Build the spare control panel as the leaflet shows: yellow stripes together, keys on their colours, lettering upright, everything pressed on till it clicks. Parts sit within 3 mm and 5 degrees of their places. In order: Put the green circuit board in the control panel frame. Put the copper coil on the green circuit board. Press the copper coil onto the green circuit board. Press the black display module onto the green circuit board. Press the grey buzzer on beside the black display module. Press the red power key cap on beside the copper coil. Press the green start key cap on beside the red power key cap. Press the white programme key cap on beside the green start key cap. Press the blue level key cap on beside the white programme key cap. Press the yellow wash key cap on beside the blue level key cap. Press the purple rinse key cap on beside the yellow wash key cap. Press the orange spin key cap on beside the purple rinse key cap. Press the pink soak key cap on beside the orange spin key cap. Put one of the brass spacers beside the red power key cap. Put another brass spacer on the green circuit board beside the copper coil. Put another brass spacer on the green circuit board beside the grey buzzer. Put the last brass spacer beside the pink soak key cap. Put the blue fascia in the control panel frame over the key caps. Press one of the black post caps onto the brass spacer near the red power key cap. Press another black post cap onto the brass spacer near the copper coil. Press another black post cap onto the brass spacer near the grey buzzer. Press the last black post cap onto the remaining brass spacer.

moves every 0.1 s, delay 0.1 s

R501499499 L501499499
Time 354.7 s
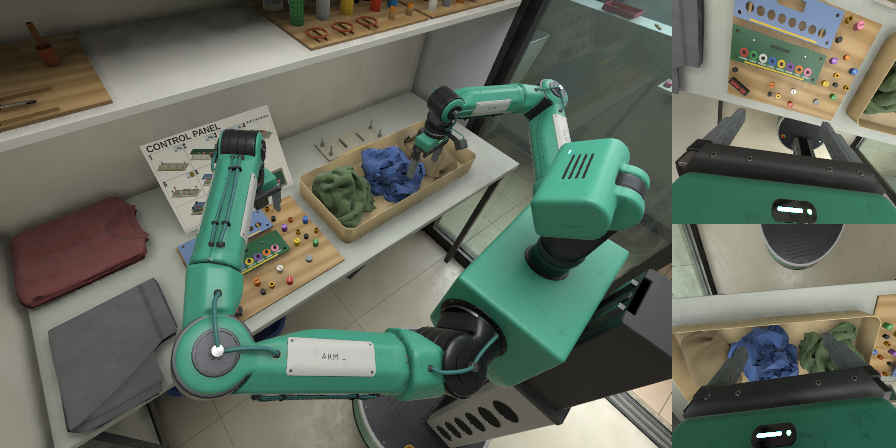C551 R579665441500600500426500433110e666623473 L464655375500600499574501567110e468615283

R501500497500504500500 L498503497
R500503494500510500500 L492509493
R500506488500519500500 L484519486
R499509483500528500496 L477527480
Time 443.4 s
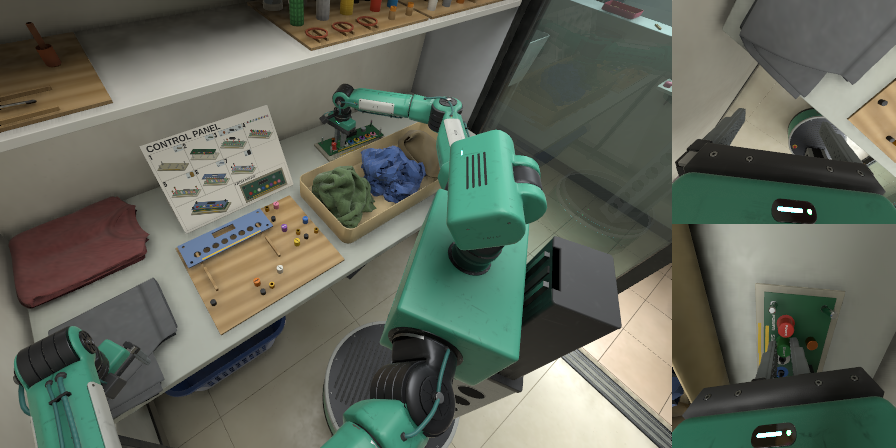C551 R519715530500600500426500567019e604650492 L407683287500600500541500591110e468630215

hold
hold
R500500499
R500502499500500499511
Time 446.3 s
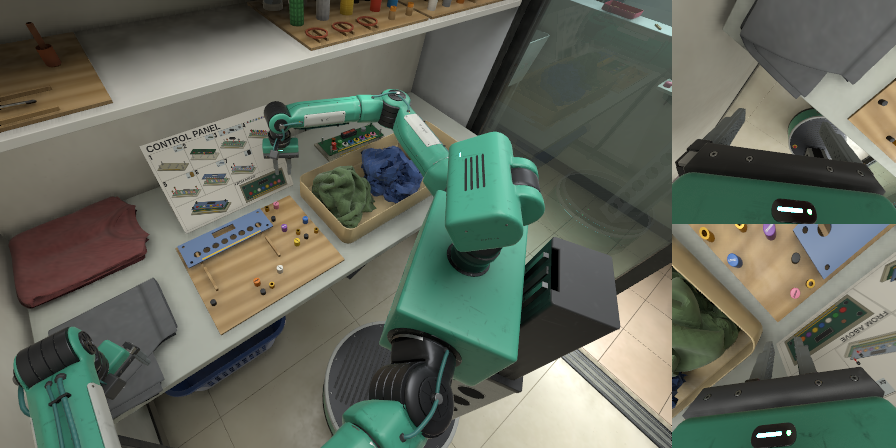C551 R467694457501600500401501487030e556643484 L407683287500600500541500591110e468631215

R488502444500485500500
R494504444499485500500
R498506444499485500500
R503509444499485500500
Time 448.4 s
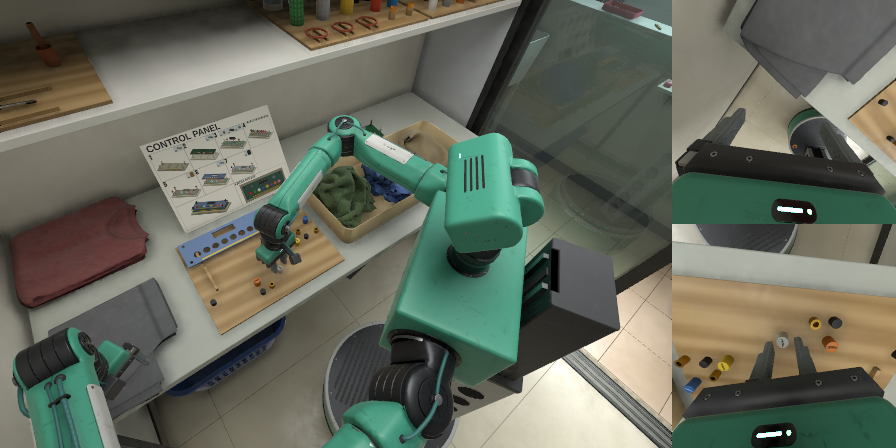C551 R472714378500600500438500421030e519651458 L407684286500600500541500591110e468631215

hold
hold
R501504501
R501509502
R502513502
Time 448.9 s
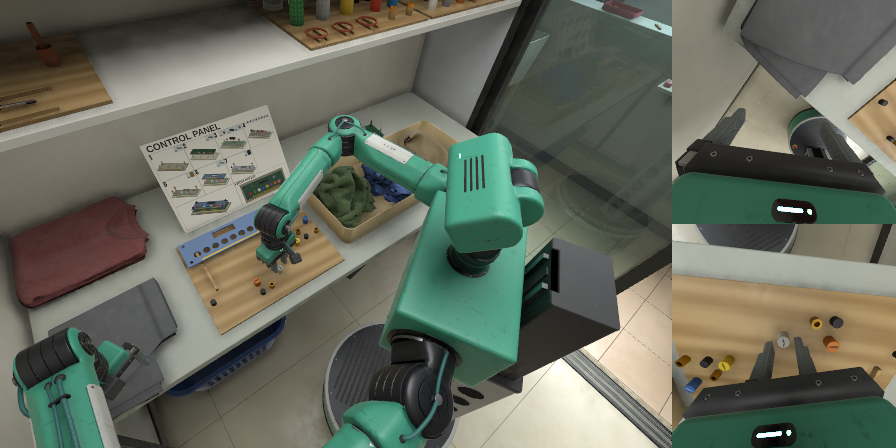C551 R472714378500600500438500421030e519652458 L407684286500600500541500591110e468631215

R502513501
R501510500
R501505500
hold
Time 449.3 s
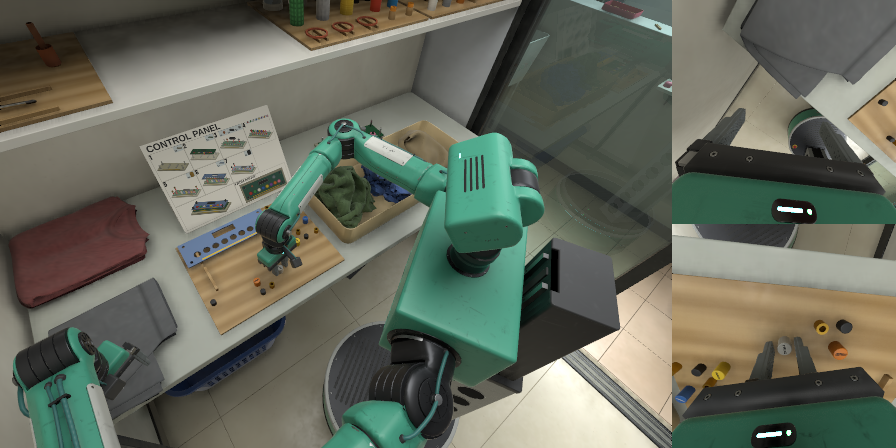C551 R472720379500600500438500421030e519655458 L407684286500600500541500591110e468631215

R502500501
R501499501500500500470
hold
R501499500
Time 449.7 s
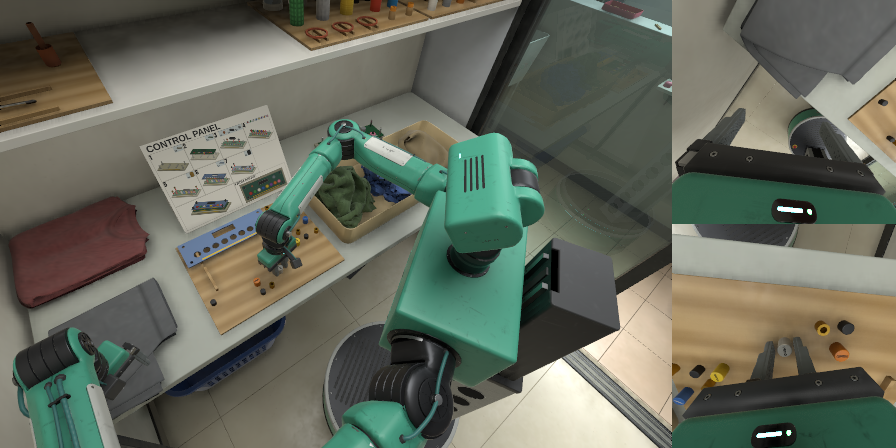C551 R472720379500600500438500421019e519655458 L407684286500600500541500591110e468631215

hold
hold
hold
R501487501
R501474502
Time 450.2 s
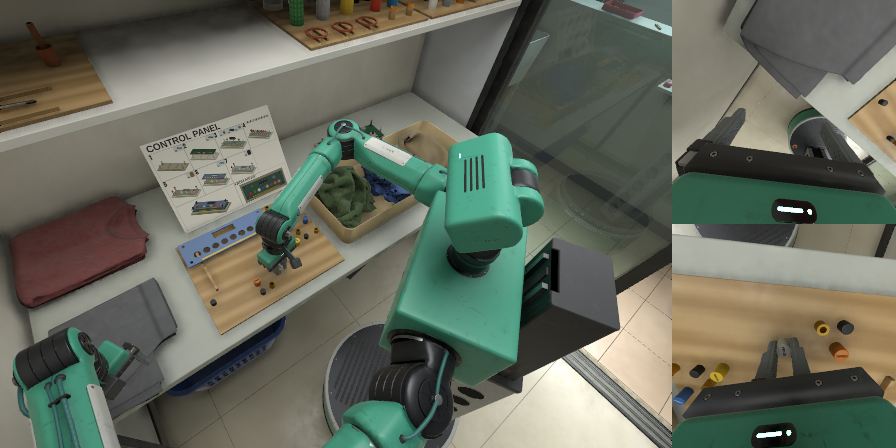C551 R472720379501600500438501421019e519655458 L407684286500600500541500591110e468631215

R502463511500505501500
R503460523500511500500
R505465538500515500500
R506475548500516500500
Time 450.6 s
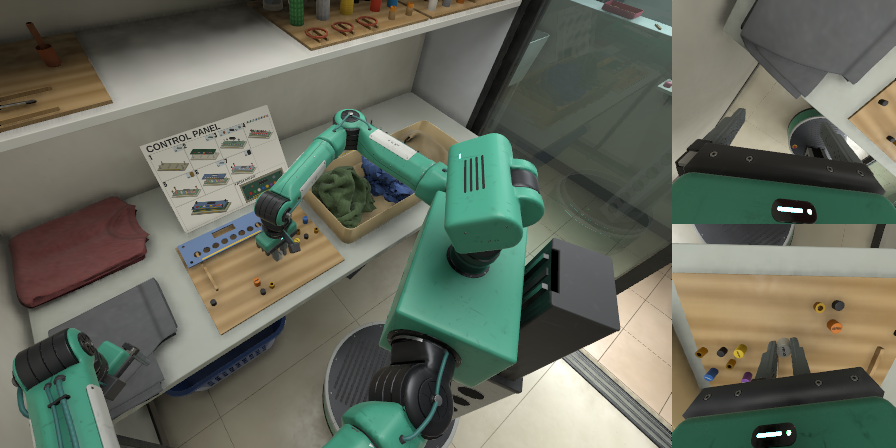C551 R472705385500600500431500428019e522648462 L407684286500600500541500591110e468631215

R506483554500516500500
R505486556500516500500
R506488556500516500500e537494525
R506488556500516500500e536494522
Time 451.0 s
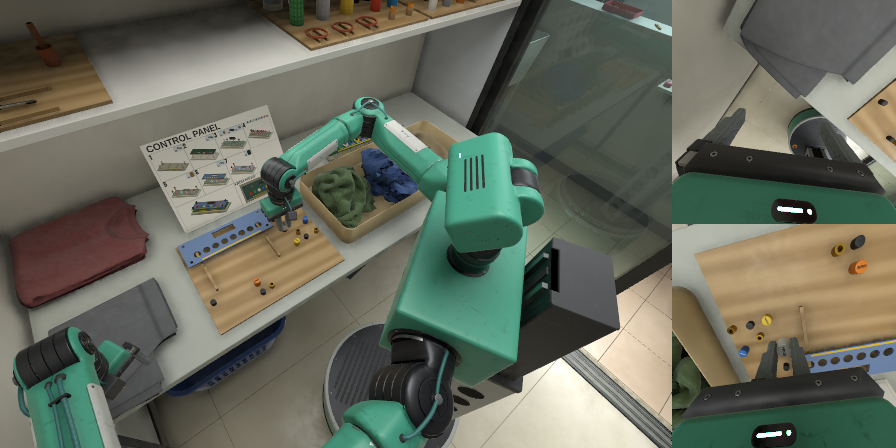C551 R474698407500600500416500446019e536645474 L407683287500600500541500591110e468631215

R506488556500517500500e533495518
R506488556501517500500
R507489556501516500500
R508489556500516500500
